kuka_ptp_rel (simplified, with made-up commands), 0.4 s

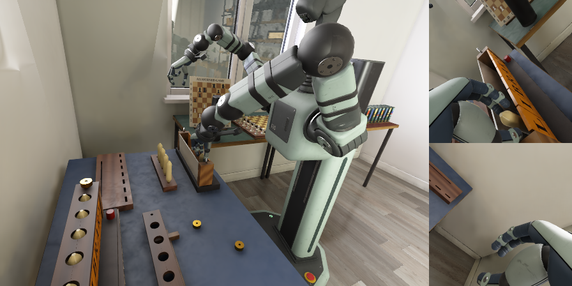R joints 168 55 39 103 70 -19 -50, 473 -350 291, 0 0 -100, 100 1 0, 33, tips 13 16 105, 20 62 106, 6 62 105, -8 33 56. L joints 141 21 30 118 -4 -19 -63, 416 25 111, -7 -5 -100, -25 97 -3, 29, tips 13 -18 104, 20 -60 105, 5 -61 105, -8 -35 51. Torso joints 505. Base. Camera 562 669 463, -25 -88 -41, -97 23 10

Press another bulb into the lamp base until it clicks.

R: GRIP(33.1)
L: PTP_REL {A1 1.45, A2 0.23, A3 0.41, A4 -0.19, A5 0.26, A6 -1.41, A7 1.00}
L: GRIP(30.0)
L: SET_middle({middle_x 0.0, middle_y 0.2, middle_z 1.0})
L: SET_ring({ring_x 0.0, ring_y 0.5, ring_z 2.5})
